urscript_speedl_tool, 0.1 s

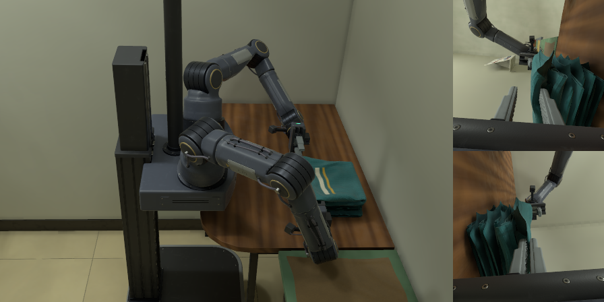R 302 1061 1280, -2 0 100, 0 -100 0, 4. L 295 1044 1510, 3 0 -100, 0 100 0, 34. Base. Camera 1163, 2 57 82, 100 -3 0

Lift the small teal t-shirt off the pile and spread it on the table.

speedl(in_tool([0.000, 0.000, 0.000, 0.00, 0.00, 0.00]), a=5) # right
rq_move(246) # right
speedl(in_tool([0.000, -0.026, -0.001, 0.00, 0.00, 0.00]), a=5) # left
rq_move(153) # left
set_base([0.000, 0.000, 0.00])
